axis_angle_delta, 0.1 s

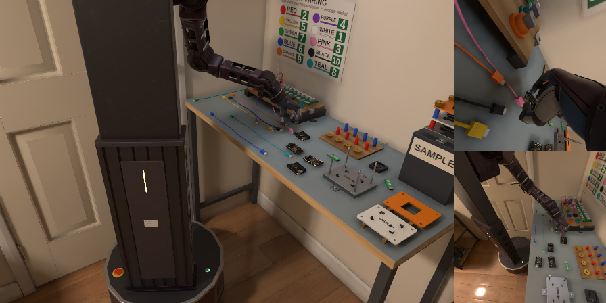R 119 -524 828, -40 -11 -91, 27 -96 -1, 11, tips 14 23 91, 14 57 91, 5 36 62, -8 34 55, -18 33 50. Base. Camera -1053 -221 1446, 85 -4 -53, -4 -100 1

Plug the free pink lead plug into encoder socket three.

position: 0.0 0.0 -0.4; rotation: -0.16 0.04 -0.99 1.8; gripper: 1.2; thumb: 0.0 0.0 0.0; index: 0.0 0.0 0.0; middle: 0.0 0.0 0.0; ring: 0.0 0.0 0.0; little: 0.1 0.1 0.0
base: 0.0 0.0 0.0
